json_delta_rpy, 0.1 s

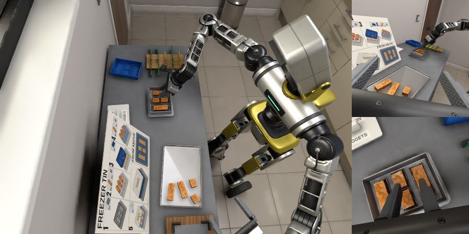R 426 -359 78, 47 -25 -85, -48 -88 -1, 31. L 452 261 220, 16 -99 -7, -99 -15 -8, 110. Base. Camera 701 256 1028, -26 -42 -87, -91 40 8

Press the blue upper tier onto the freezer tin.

{"right": {"position": {"x": 1.9, "y": -10.4, "z": 0.2}, "rotation": {"roll": -0.4, "pitch": 0.1, "yaw": -4.1}}}
